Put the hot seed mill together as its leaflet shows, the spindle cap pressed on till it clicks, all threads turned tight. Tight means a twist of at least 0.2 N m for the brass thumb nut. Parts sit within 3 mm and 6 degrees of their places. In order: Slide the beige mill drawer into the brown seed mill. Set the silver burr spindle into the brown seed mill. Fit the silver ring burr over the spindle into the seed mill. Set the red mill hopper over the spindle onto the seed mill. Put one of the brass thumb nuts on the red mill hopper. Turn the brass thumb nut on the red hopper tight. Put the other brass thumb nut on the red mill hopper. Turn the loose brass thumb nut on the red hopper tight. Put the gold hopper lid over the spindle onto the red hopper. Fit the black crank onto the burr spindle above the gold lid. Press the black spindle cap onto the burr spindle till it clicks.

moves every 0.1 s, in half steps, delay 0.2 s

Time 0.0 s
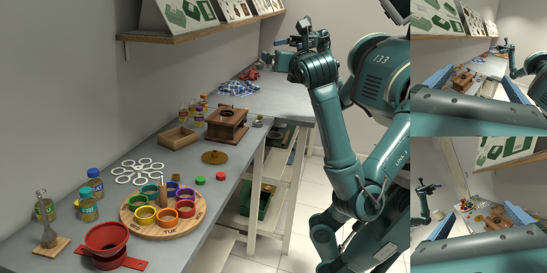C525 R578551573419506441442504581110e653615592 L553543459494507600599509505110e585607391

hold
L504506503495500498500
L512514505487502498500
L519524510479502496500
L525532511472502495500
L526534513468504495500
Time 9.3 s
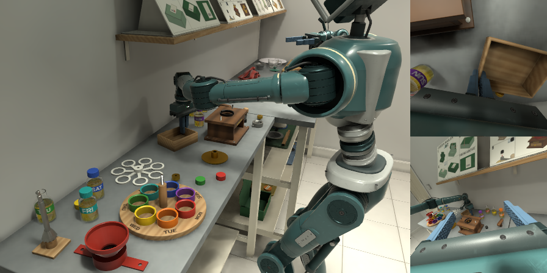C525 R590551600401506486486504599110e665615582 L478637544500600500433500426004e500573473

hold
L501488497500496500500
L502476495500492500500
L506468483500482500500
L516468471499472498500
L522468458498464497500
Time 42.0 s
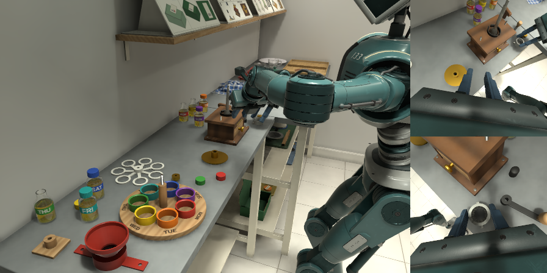C525 R555629573450581470449500586048e651613597 L528600499480576562595500531027e549550390

R481402495500534500500
R473406488500534500500
R463410479500534500500e410452512
R456414470500532500500e408428520
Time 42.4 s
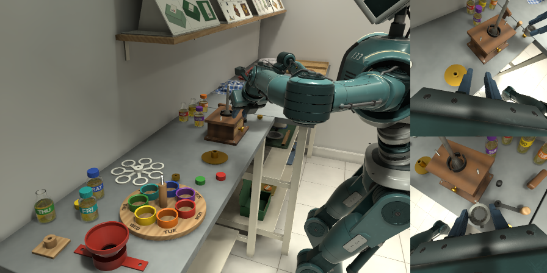C525 R552608573445582483471500596048e637608599 L528600499480576562595500531027e549550391

R451420466500532500500e410416516
R445426464498532501500e412410506
R442432462499534503500e414406493
R437442457500534504500e419406482
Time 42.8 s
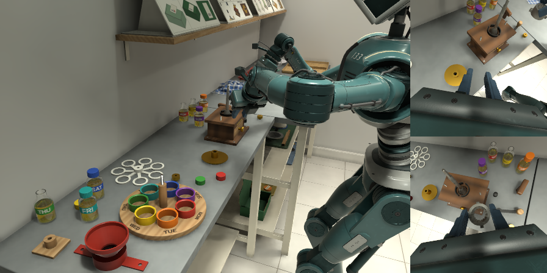C525 R542590566443582498496500600048e616591602 L528600499480576562595500531027e549550391

R436452456500534504500e429410476
R437470457499532503500e434418464
R440486463501530502500e446438461
R453500474501522502500e463460468
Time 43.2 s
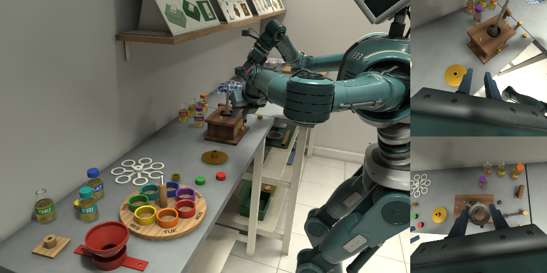C525 R528578557443581513522500598048e600571596 L528600499480576562595500531027e549550391

R472506486498514501500e479478480
R488506495498508501500e490490490
hold
hold
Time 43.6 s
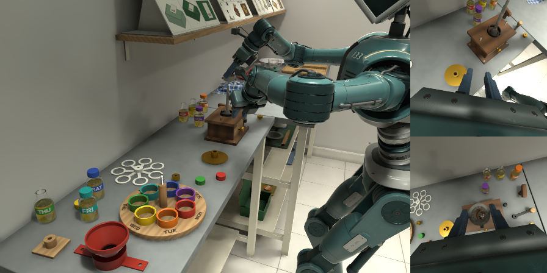C525 R519579552445581522537500593048e594565591 L528601499480576562595500531027e549551391

hold
hold
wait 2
R499518498499498498500
R496538497497496499500
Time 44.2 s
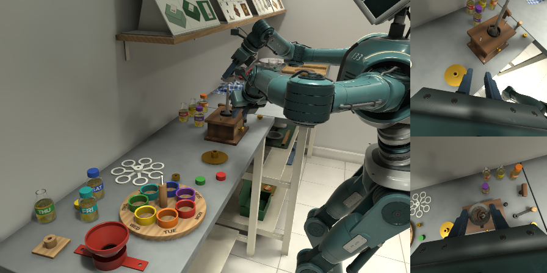C525 R519579552445581522537500593048e594565591 L528600499480576562595500531027e549551390

R497552499497496499500
R500558500
R500560500
R500562500
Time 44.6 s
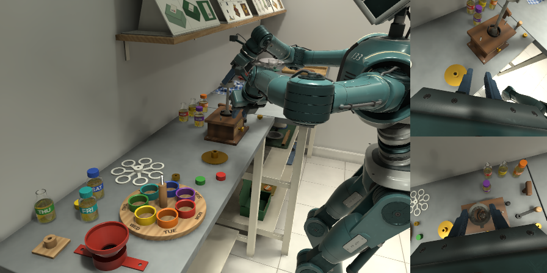C525 R518587552445581520535501594048e596571593 L528601499480576562595500531027e549551390

R500562500
R502560499
R502550499
R500540500
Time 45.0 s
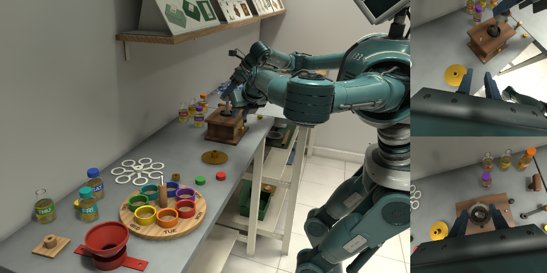C525 R518601552445581520535501594048e599578593 L528601499480576562595500531027e549551390

R500522500
hold
hold
hold
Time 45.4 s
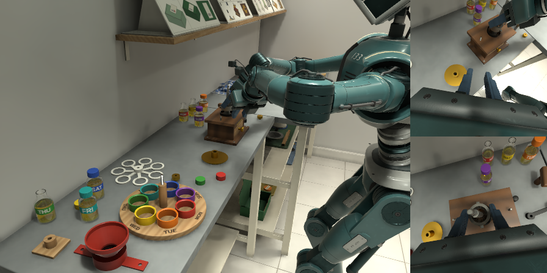C525 R518609552445581520535501594048e600581593 L528600499480576562595500531027e549551390

hold
R501504502
R501512502501500502500
R503516501
R502512499
R500510500
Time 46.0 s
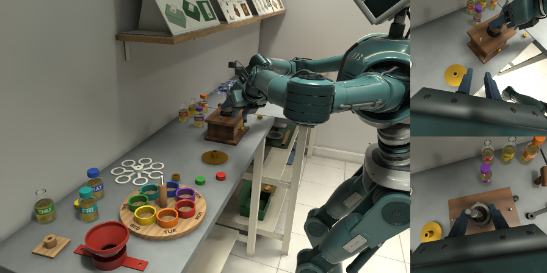C525 R519610552445581520535501594048e601582593 L528600499480576562595500531027e549551390

R500510500
R500510500
R500510500
R500506500
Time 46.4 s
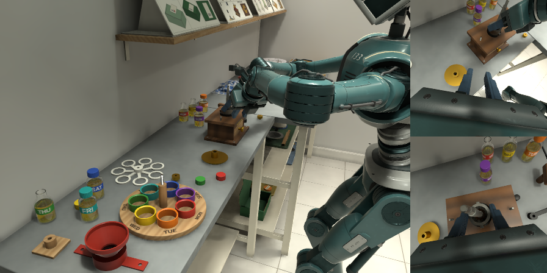C525 R519613552445581520535501594048e601583593 L528600499480576562595500531027e549551390

hold
hold
R500502500500502500515
hold
hold
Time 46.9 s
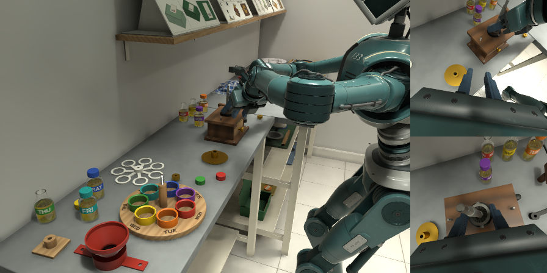C525 R519614552445581520535501594048e601583593 L528600499480576562595500531027e549551390

hold
hold
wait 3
R510484497 L482500480500492500500
R522472494500498500500 L465500458500482500500
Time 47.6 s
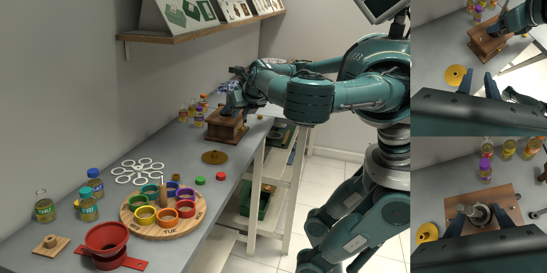C525 R519614552445581520536501593063e601583593 L528600499480576562595500531027e549551390

R531472498501488502500 L449498437503474501500
R540482510501480502500 L436498423503468501500
R551488529501472502500 L429498418501466502500
R560494546501468502500 L429500414501464502500e539502464
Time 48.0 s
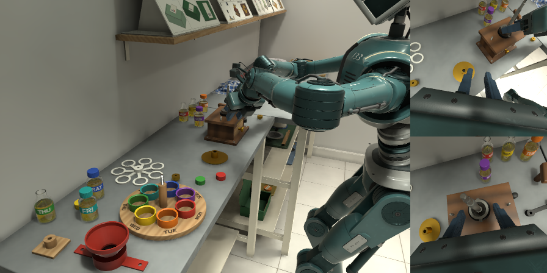C525 R524609551443580517530501595063e605582598 L519600488471575560590499545027e556553382

R560498565500466504500 L430500413501464502500
R552500576500464504500 L432498412500464500500
R547502584500466504500 L432500412500464500500
R542502587500468504500 L433500409500464500540
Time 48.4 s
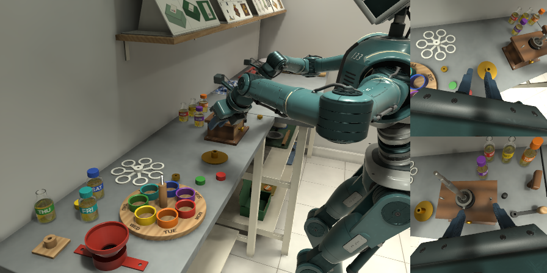C525 R537608563438579503506501600063e628579613 L504600470455574550574500567027e564554375

R538504589500468504500 L435502408500464500540
R537504590499468503500 L436502407498464501540
R534504589499468503500 L438504406498464501540
R530502582499470503500 L440504405500464500540
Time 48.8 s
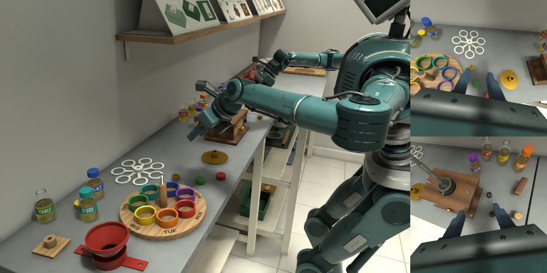C525 R546608582437576488482500598063e652573619 L489600450444574536553499584046e569556372

R524502562499476503500 L441506407500464500540
R515500542501484502500 L441510407498464501540
R507502521502492499500 L444512405500464500533
R501502506 L446514404500464500500e492496507
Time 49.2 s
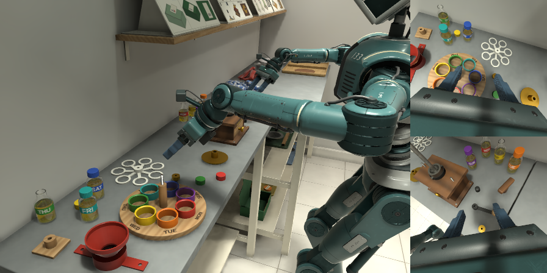C525 R552609598438575476463500593063e661569619 L476602429436574519529500596082e569557372

L448518403499464503500e490496510
L452524403499464503500e486496512
L457530403500464500500
L459532403500464500500
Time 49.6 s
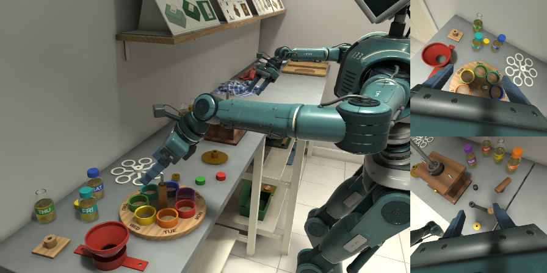C525 R552609600439575475461500592063e661569619 L464605407433574501501500600110e567556373

L466538407498466501500
L473540416499468503500
L480534440499474503500
L486526462498482501500
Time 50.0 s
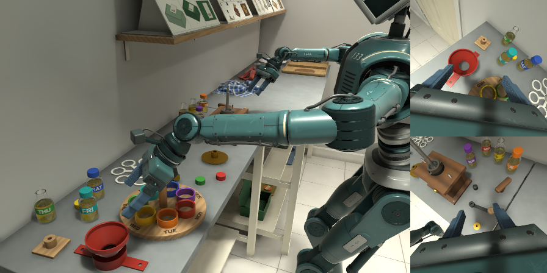C525 R552609600439575475461500592063e661569619 L455613387435574483475500597110e562557377

L493512483
L498504497500498500500
L500500500
hold
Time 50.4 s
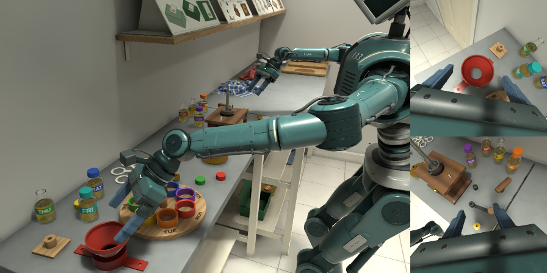C525 R552609600439575475461500592063e661569619 L453618379436573476464500593110e559558379

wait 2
L491518496
L480536493
L477542492
L477536492
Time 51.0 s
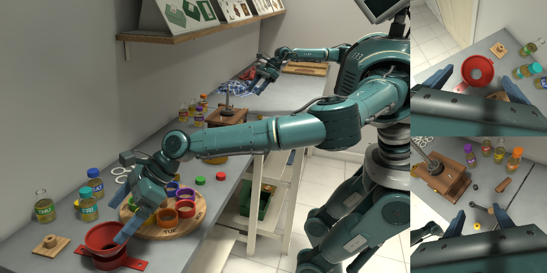C525 R552609600439575475461500592063e661569619 L451620379436573476465500593110e557560382

L480530493
L484526495
L491516496
hold
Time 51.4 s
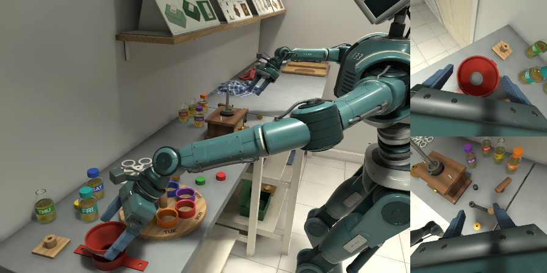C525 R552609600439575475461500592063e661569619 L447628377436573476465500593110e552563387

hold
L501498502498500501460
L500500500498500501460
L500500500500500500460
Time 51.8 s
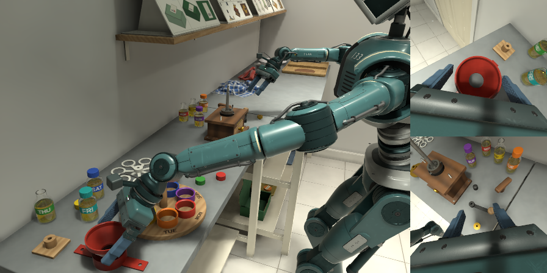C525 R552609600439575475461500592063e661569619 L446629377436573476465500593110e552563387

L500500500500500500460
L500500500500500500460
L500500500500500500490
L500500500500500500490
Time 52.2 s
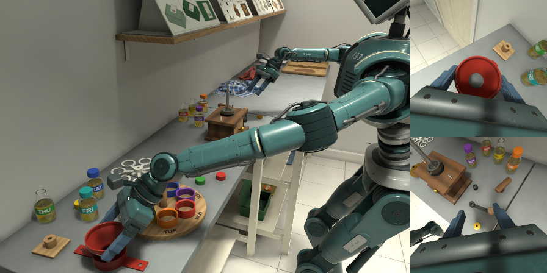C525 R552609600439575475461500592063e661569619 L446629377436573476465500594092e552563387

L500500500500500500490
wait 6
L498500501
hold
hold
hold
L500484504500502500500
L504464511500506500500
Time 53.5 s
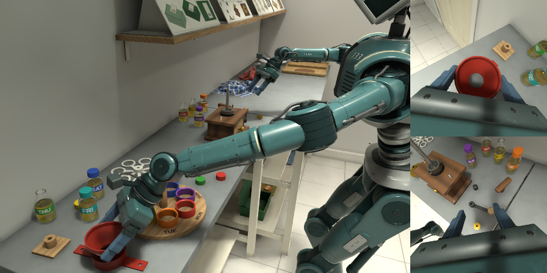C525 R552609600439575475461500592063e661569619 L446629377436573475464500593092e551563388

L511444528500512500500
Re500500500 L518432545500518500500e528468468
L523426561500522500500
L525424569500524500500
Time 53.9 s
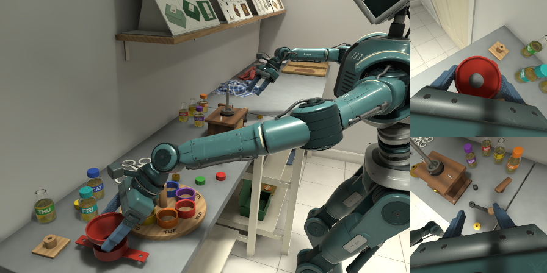C525 R552609600439575475461500592063e661569619 L447620381435573480471500596092e556559382

L528426574500524500500
L531430579502524499500
L531436584502526499500
L531440588500526500500
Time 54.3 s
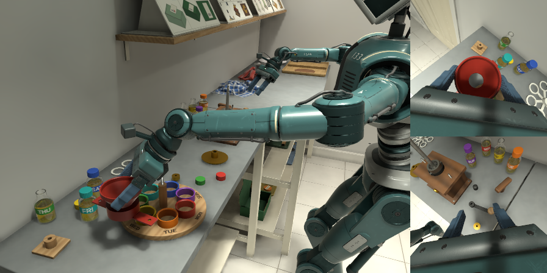C525 R552609600439575475461500592063e661569619 L453604397432573491488501599092e562555377

L532446590501526502500
L534450593501526502500
L535456595500526500500e496486505
L534460598500526500500e490480510
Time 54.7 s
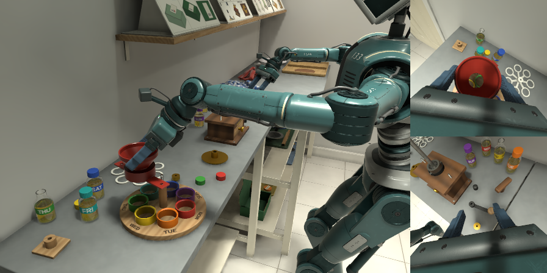C525 R552609600439575475461500592063e661569619 L460592416431573505508500600092e563553376

L537464598500526500500
L538468600500526500500
L537470598502526499500
L539472597502526499500
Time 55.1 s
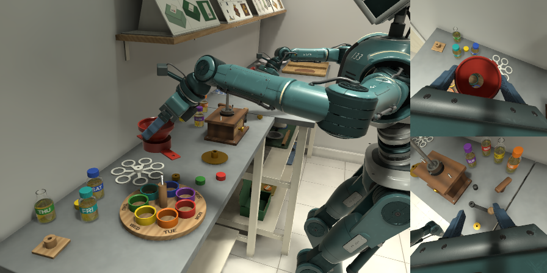C525 R552609600439575475461500592063e661570619 L469583437434573518527500596092e561550378

L540474599501526502500
L541476601501526502500
L541478601500524500500e474480531
L542478598500524500500e472476536
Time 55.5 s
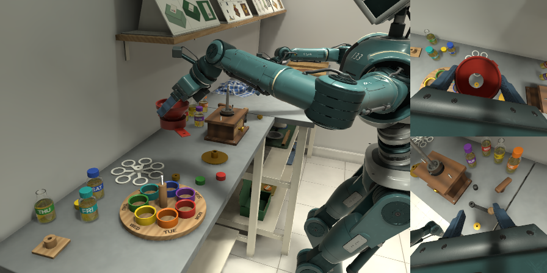C525 R552609600439575475461500592063e661570619 L477577459438572531545500589092e556547384

L542478598500524500500e473476538
L544480599500526500500
L544482599500526500500
L544484599503524501500
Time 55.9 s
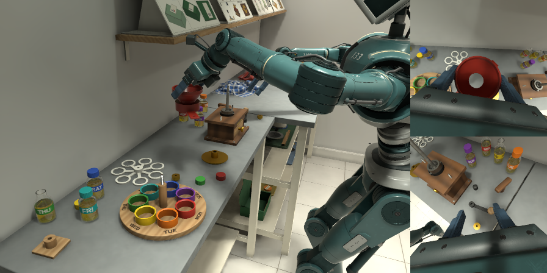C525 R552609600439575475461500592063e661569619 L486573481445572542561500579092e549542393

L544484599503524501500
L544486599500524500500e474478560
L544488599500524500500e476478564
L544492599500524500500e477486566
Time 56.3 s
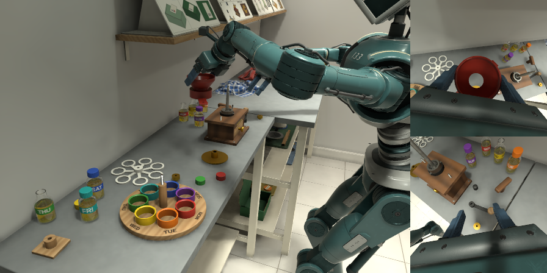C525 R552609600439575475461500592063e661569619 L496570503454572552575500566092e543539405

L546494598500524500500e479490569
L546496598500524500500e483492572
L546500598500524500500e485496575
L545502596500524500500e488500576
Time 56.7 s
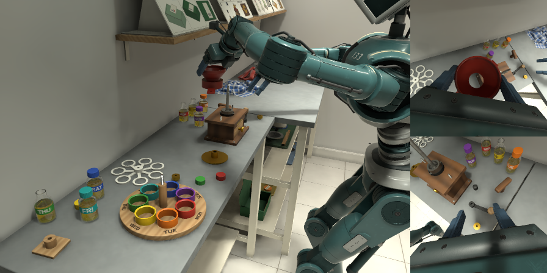C525 R552609600439575475461500592063e661569619 L506568525465573559586500551092e539536421

L545506592502524499500e492502576
L542508587500522500500
L531510567500518500500
L520510544500514500500
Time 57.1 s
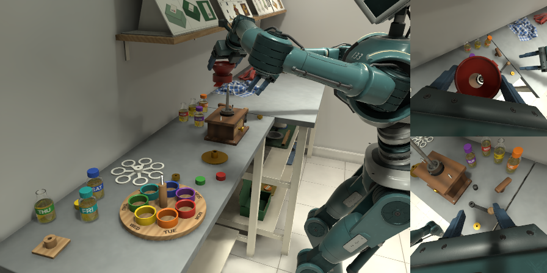C525 R552609600439575475461500592063e661570619 L516570546477573564594499535092e537536438

L509506520
hold
hold
hold
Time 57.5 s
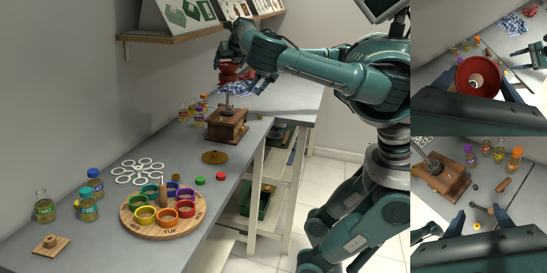C525 R552609600439575475461500592063e661569619 L520571554482573566596499527092e537538443

hold
L501516497
L503536496501502502500
L503550496
L502556499
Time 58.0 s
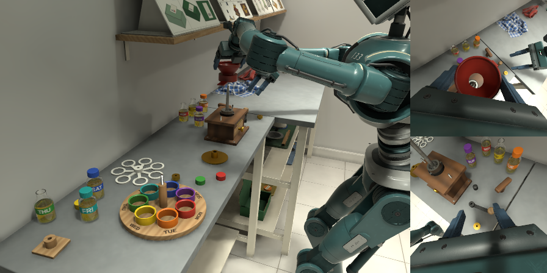C525 R552609600439575475461500592063e661569619 L520574554482573566596500527092e536539443

L500560500
L500562500
L500562500
L500560500
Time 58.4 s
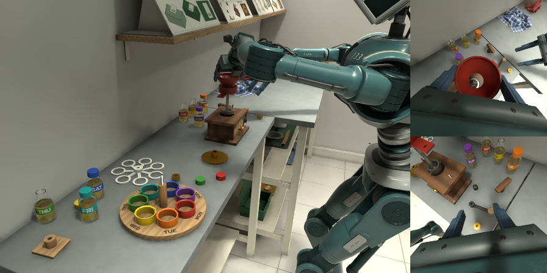C525 R552609600439575475461500592063e661569619 L520586554482573566596500526092e535545442

L500552500e497520504
L502540499e498512505
L502520499
hold
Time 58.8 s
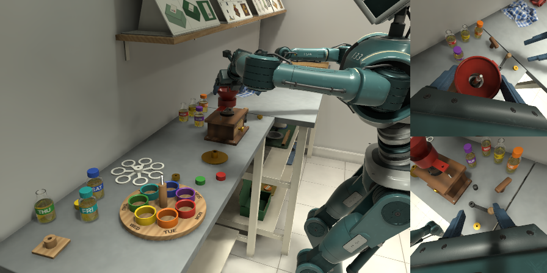C525 R552609600439575475461500592063e661569619 L520599554482573566596500526092e534550443

hold
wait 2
L499502498
L499510498498500501500
L502516499
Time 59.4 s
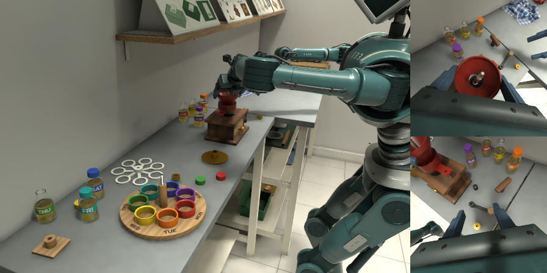C525 R552609600439575475461500592063e661569619 L520601554482573566596500526092e534551443

L503516501
L500514500
L500512500
L500512500
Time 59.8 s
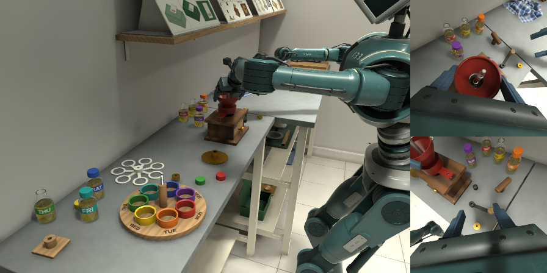C525 R552609600439575475461500592063e661569619 L521604553482573566596501526092e534552443

L500512500
L500510500
hold
hold
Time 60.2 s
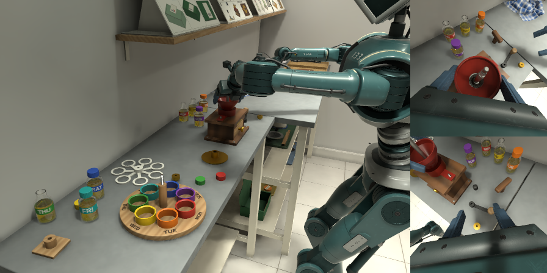C525 R552609600439575475461500592063e661569619 L521607554482573566597501526092e534554443

L499502498500500500516
hold
hold
hold
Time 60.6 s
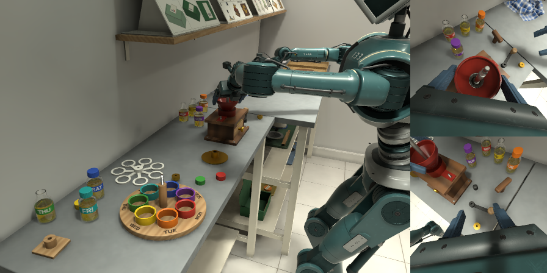C525 R552609600439575475461500592063e661569619 L521607553482573566596500526106e534554443

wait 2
L505484488
L508472473497500499500
L505474451492506498500
L499486434484510495500
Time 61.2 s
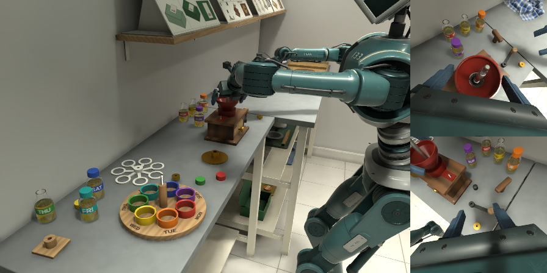C525 R552609600439575475461500592063e661569619 L521605552482573566596501526108e534552440

L490504416479512496500
L480518403476514495500
L473526398476514495500
L467530401477512497500
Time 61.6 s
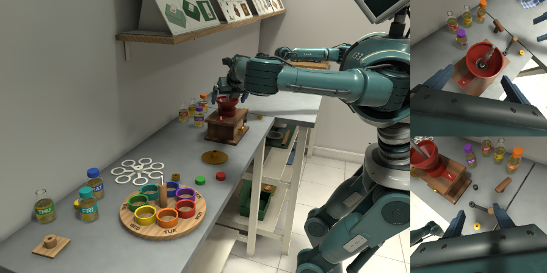C525 R552609600439575475461500592063e661569619 L520604536488581557598501519108e535550428

L462532404477510497500
L457534407477510497460e508500466
Re503498501 L453534409477512497460
L450532411476512498460
